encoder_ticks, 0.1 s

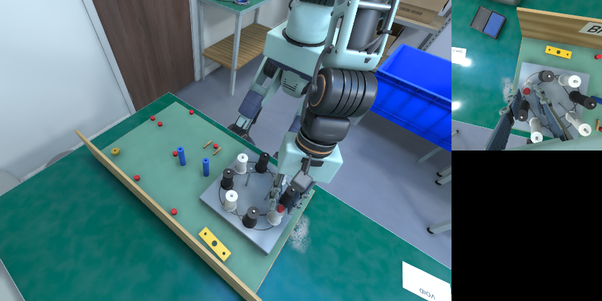R joints -21 40 8 106 -12 23 10, 513 241 137, 18 9 -98, 45 -89 0, 31. Torso joints 308. Base. Camera 760 233 589, -49 -34 -80, -63 77 6
1814,2508,2134,3250,1909,2309,2163,31,308,0,0,2048

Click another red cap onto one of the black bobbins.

1838,2477,2143,3245,1919,2345,2153,31,308,0,0,2048
